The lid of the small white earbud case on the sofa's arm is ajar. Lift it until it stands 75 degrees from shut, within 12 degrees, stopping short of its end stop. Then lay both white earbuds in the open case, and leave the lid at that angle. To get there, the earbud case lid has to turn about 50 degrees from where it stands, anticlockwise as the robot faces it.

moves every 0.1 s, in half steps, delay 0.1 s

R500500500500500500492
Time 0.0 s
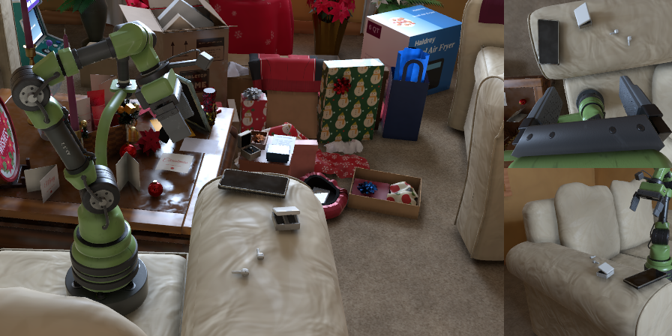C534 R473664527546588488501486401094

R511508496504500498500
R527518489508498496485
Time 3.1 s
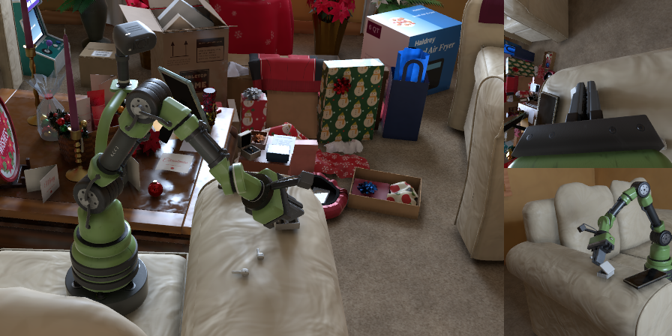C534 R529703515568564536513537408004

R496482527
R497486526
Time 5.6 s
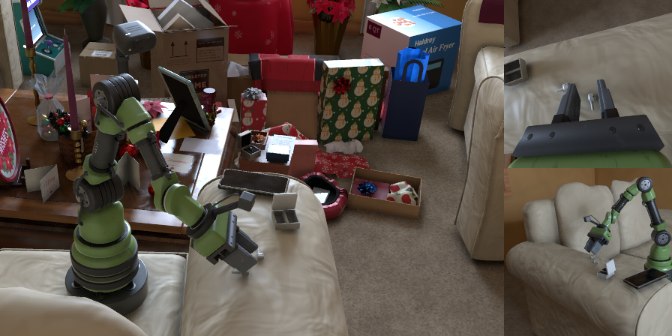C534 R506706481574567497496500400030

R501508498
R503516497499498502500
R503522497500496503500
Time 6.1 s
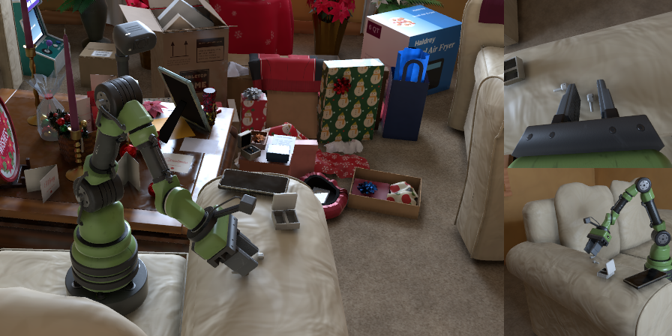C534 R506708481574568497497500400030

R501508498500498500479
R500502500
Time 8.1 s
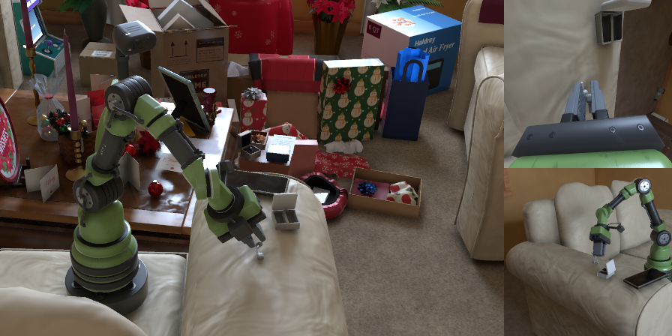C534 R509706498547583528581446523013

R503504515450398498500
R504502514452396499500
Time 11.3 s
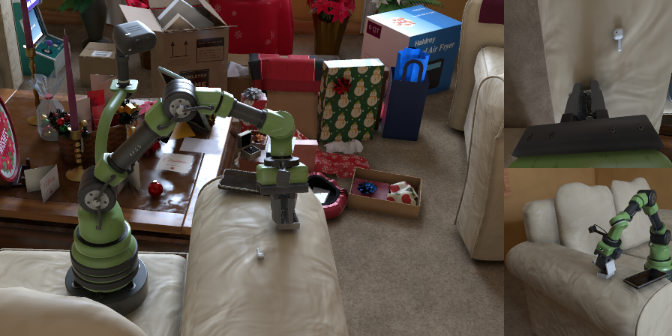C534 R522708513506591460401500485013

R499500502500500500510
R499500502500500500508
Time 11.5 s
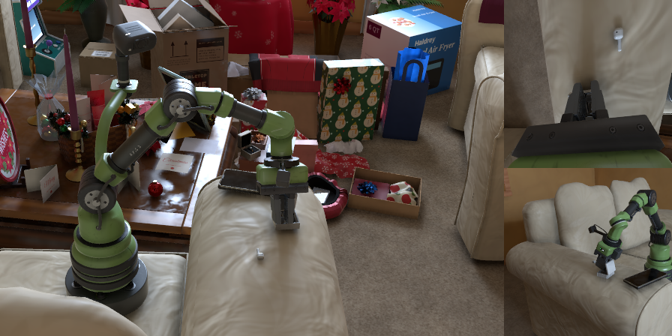C534 R522708513506591460401500485014

hold
R500500500
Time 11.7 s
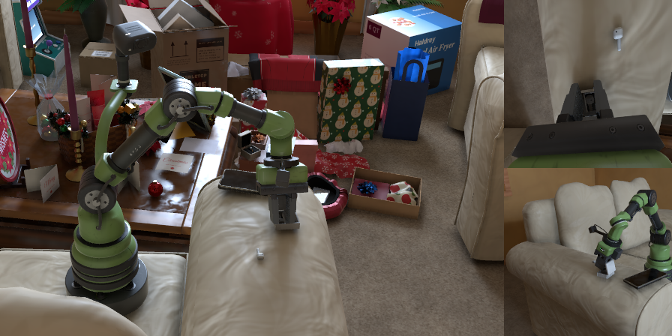C534 R522708513506591460401500485021

R498492490496502499500
R495478475487502500500
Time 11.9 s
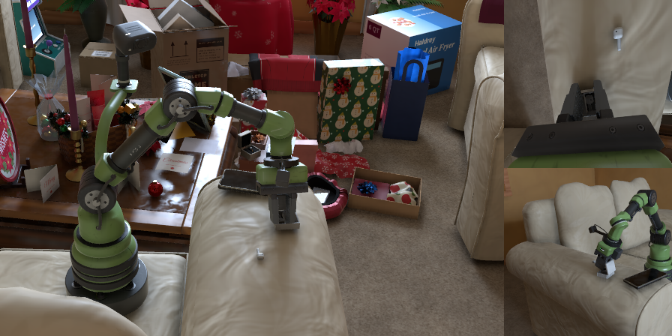C534 R522708513506591460401500485021

R484470450471504497500
R468472425451504493500
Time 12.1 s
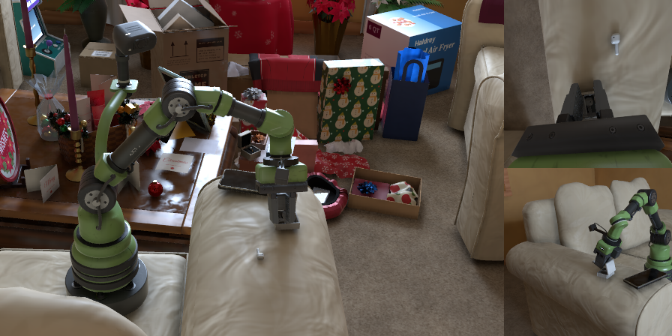C534 R522706511506590456401500486021

R455482406444506493504
R449492396448504494500
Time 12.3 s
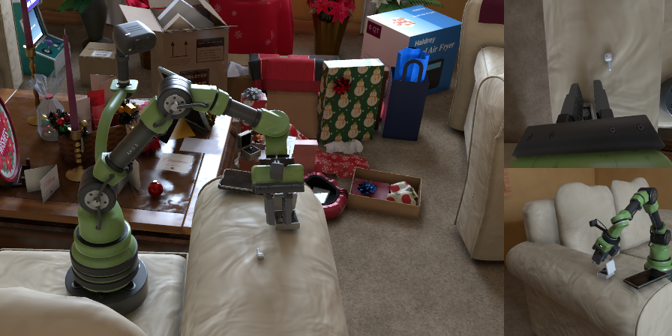C534 R519704504507582443401500488022

R454506408463504495505
R468522435
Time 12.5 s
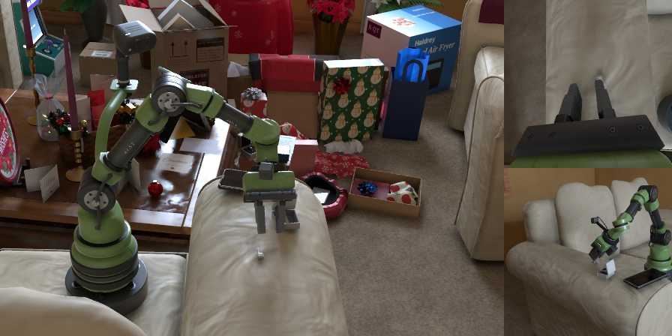C534 R515704496508573432401500489030

R482528465490502500500
hold
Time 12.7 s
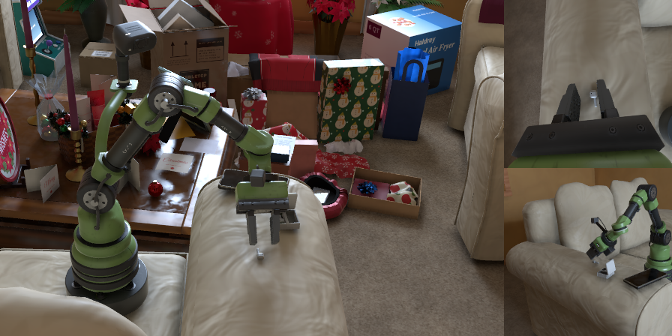C534 R512706490508569428401500490030

hold
hold
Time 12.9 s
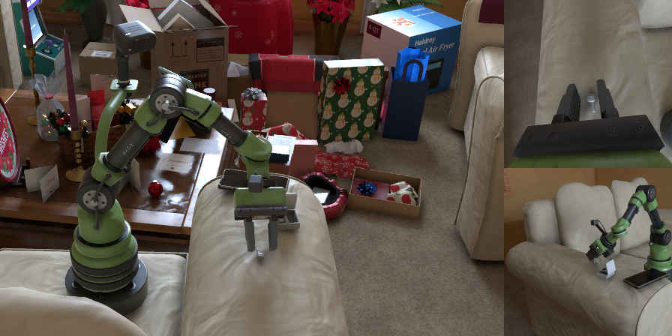C534 R511707489507568427401500490030

hold
R499510502
R499516502
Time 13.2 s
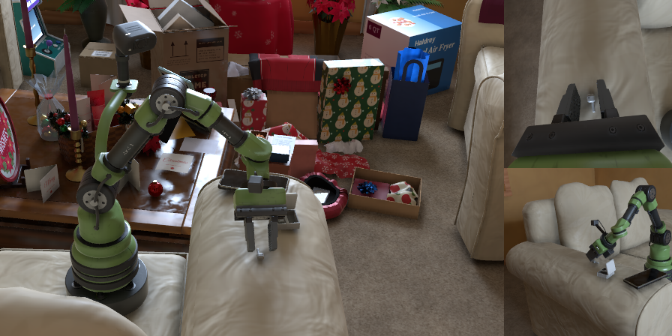C534 R511707489507568427401500490030

R499516502
R500508500500500500479
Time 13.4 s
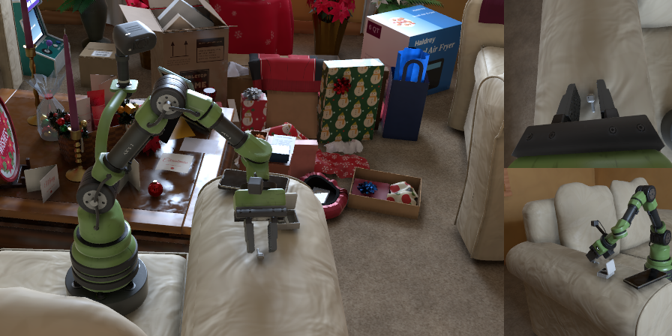C534 R511709489507568427400500490030

hold
hold
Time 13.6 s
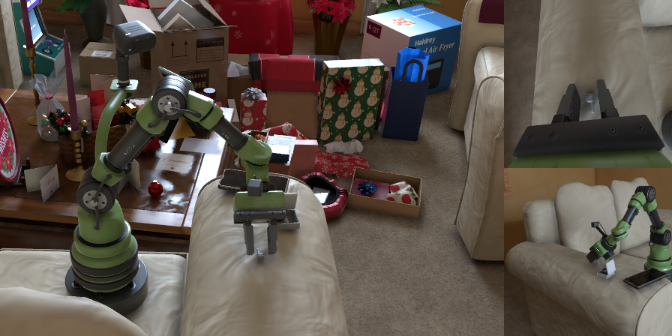C534 R511710489507568427400500490030

hold
R502498501
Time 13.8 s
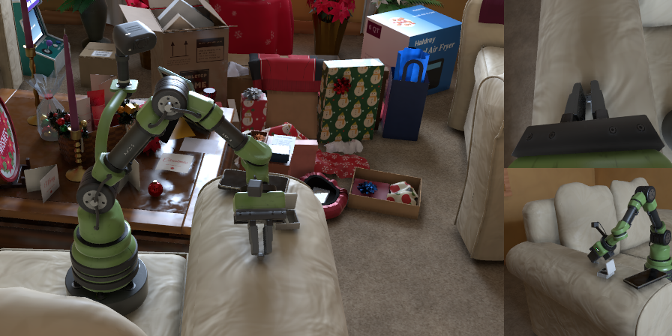C534 R511710489507568427400500490013

R506480508503500500500
R518462522504498501500
R542458553514498501500
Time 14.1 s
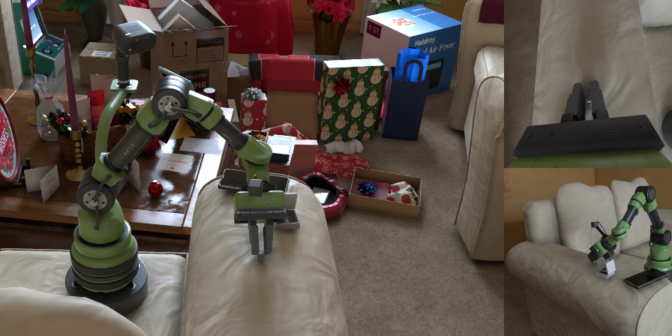C534 R512709490507568427400500490013

R566468583526496503500
R580484602545496506500
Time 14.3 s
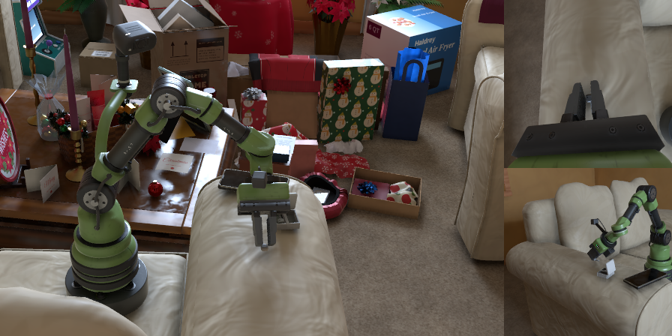C534 R514705493507570429401500490013

R580496604559494507500
R561508586555494506500
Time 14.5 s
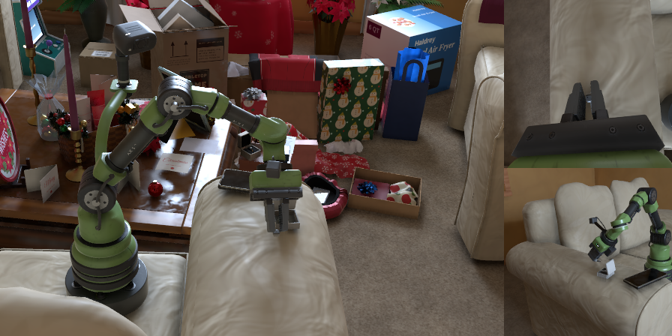C534 R521703501506577437401499489013

R539518566540494505500
R518518538522496502500
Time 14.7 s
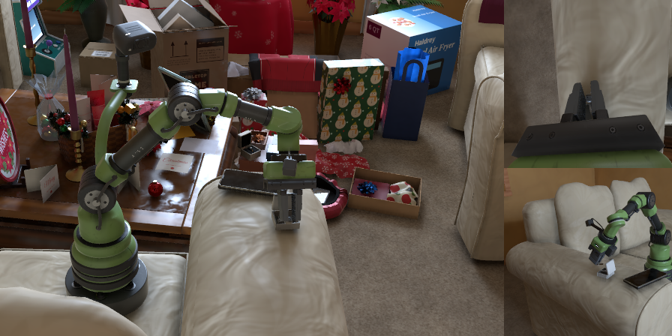C534 R527703509506587451401499487013

hold
hold
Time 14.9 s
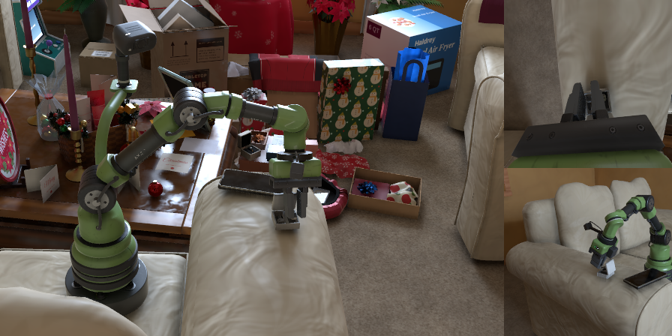C534 R529705513505591459401499486013

hold
hold
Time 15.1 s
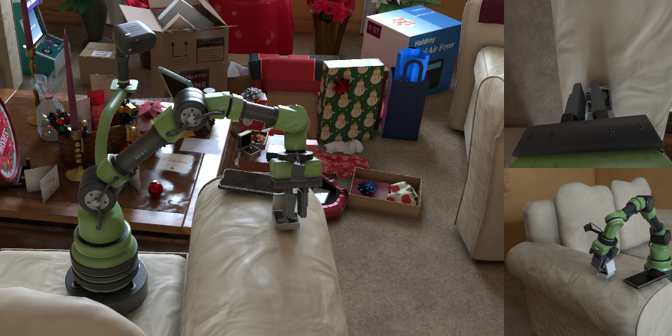C534 R529705514506591460401500485013

R500508500
R499514502
R499520502
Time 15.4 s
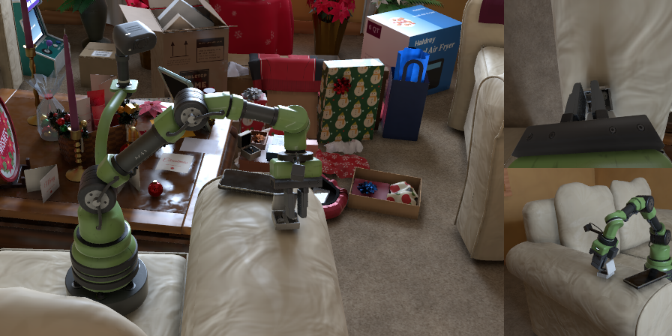C534 R529706514506591460401500486013

R499518502
R500512503
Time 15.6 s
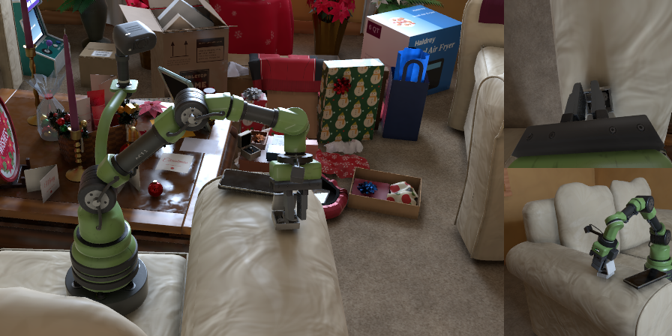C534 R529707514505591460401500486013

hold
hold
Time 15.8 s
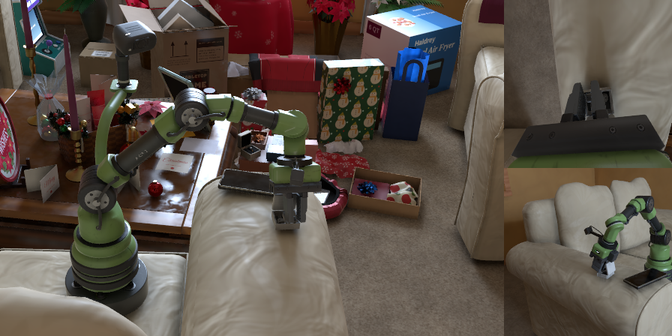C534 R529708514505591460401500486013

R500500500
hold
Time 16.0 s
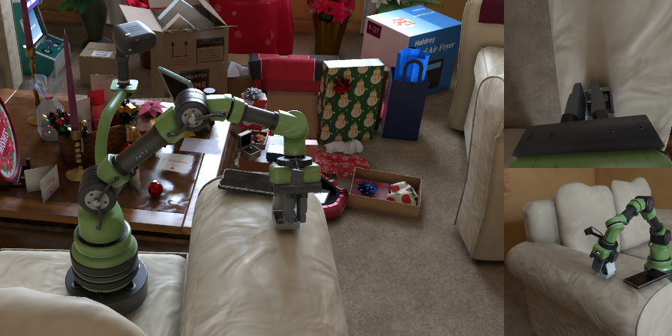C534 R529709514505591460401500486013

hold
R500500500500500500510
R500500500500500500508
hold
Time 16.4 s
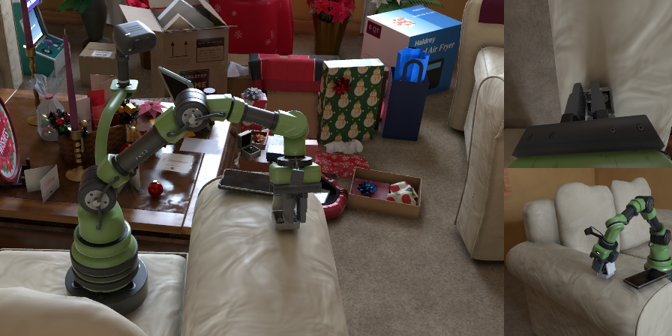C534 R529709514505591460401500486021

hold
R500490497500498497500
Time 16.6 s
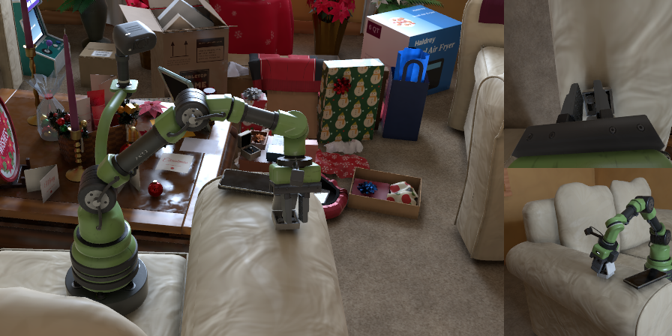C534 R529709514505591460401500486021

R498472496498496496500
R493450499493486489500
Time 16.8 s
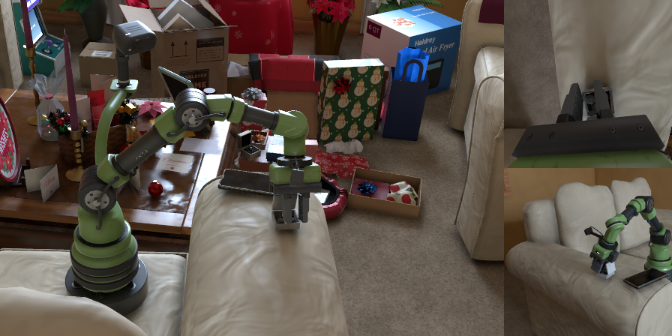C534 R529708514506591460401500485021

R483434512487470479500
R473428524483456468516
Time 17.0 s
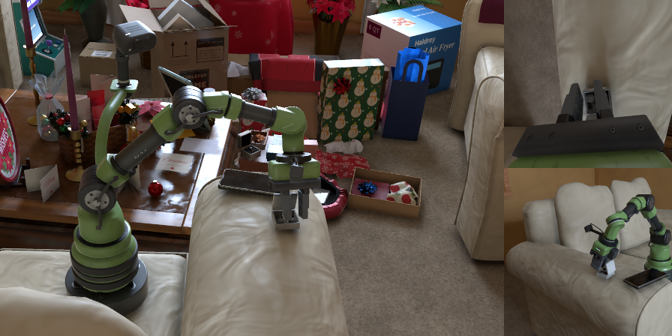C534 R528705514509591459401502483021

R465430533485450459500
R462434536492450452528
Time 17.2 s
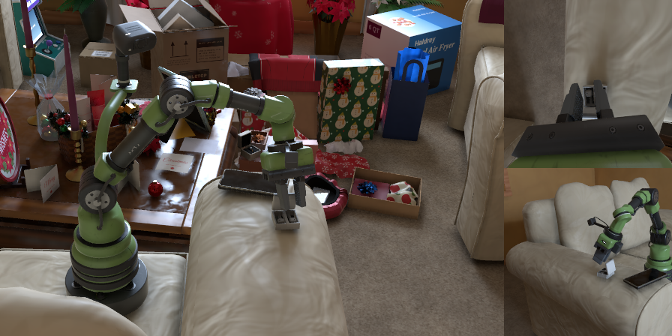C534 R527699515521587456405509471031

R462436536499452450500
R465444533506458455536
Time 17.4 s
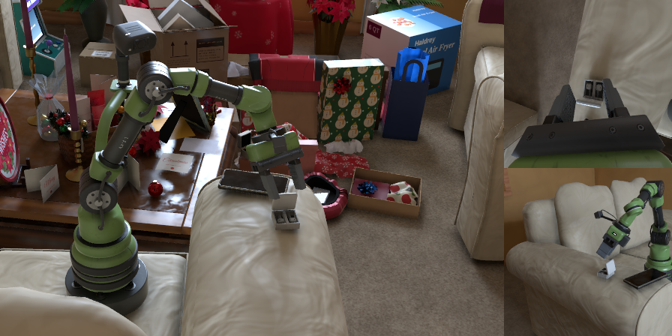C534 R523693518539582457412520457058

R471452526506466464500
R480466518506478477500
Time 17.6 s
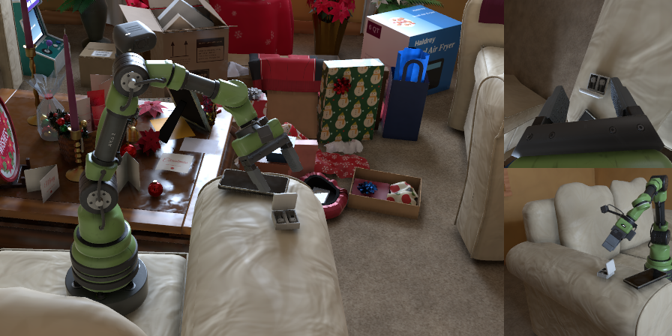C534 R520688521556575465422532446080

R490482510
hold
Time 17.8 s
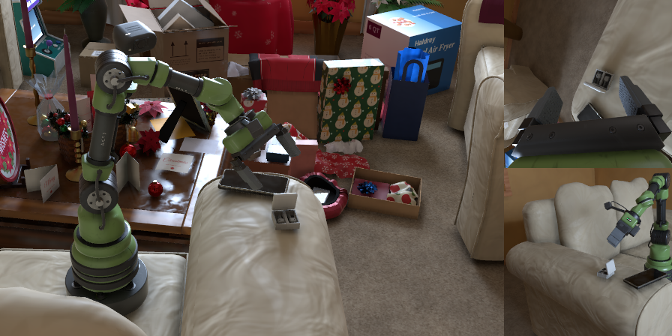C534 R518684523565570471430540441094

hold
R500500500500500500500
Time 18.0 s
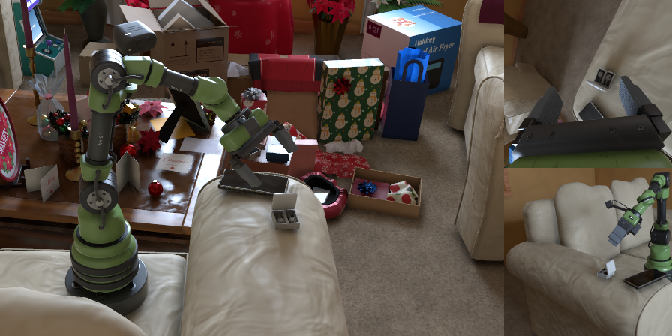C534 R518683524566570472431542440094

hold
hold
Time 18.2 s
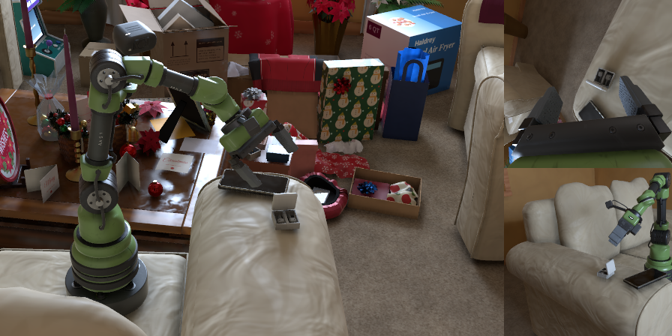C534 R518683524566570472431542440094

hold
hold
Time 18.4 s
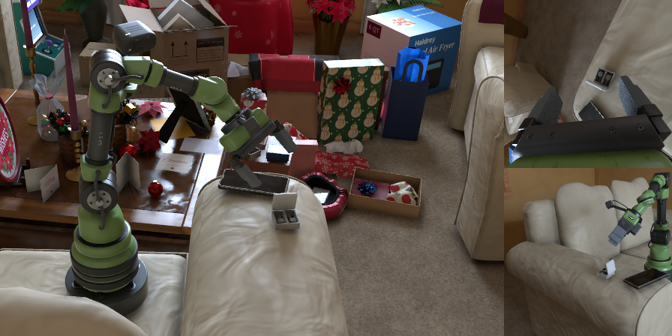C534 R518683524566570472432542440094

hold
hold
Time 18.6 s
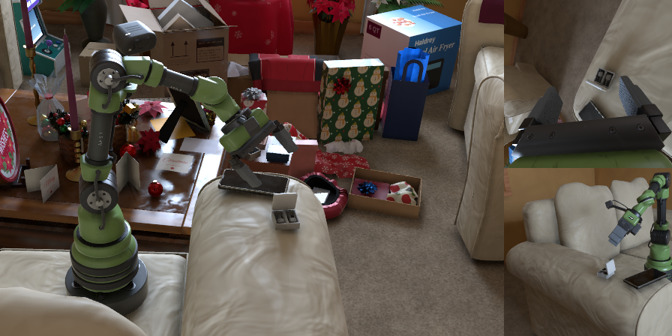C534 R518683524566570472432542440094

hold
hold
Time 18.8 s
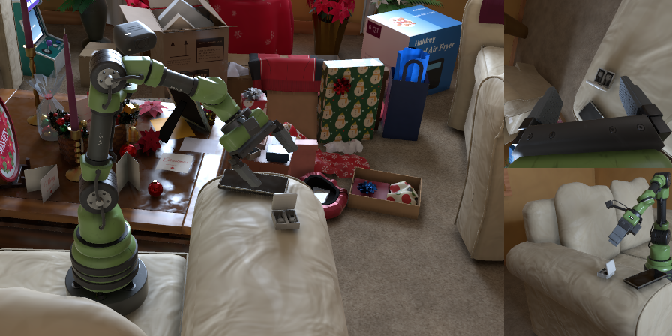C534 R518683524566570472432542440094

done
